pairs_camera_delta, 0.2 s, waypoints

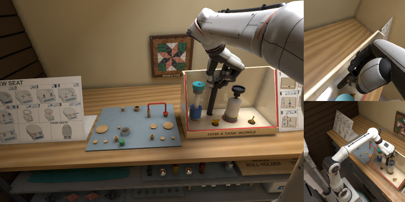R 287 -78 688, -1 75 66, 94 -21 25, 13, tips 21 49 176, 34 81 177, 8 85 177, -14 61 79, -31 60 72. Base. Camera 531, -5 -84 -54

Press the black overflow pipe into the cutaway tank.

position x=+0 y=+2 z=+1 rotation rx=-0.2 ry=+0.0 rz=+0.1 grip=-13 thumb thumb_x=+5 thumb_y=+37 thumb_z=-16 index index_x=-4 index_y=-19 index_z=-8 middle middle_x=+0 middle_y=-20 middle_z=-10 ring ring_x=+0 ring_y=+0 ring_z=+0 little little_x=+0 little_y=+1 little_z=+0 | base forward=+0 left=+0 turn_left=+0.0
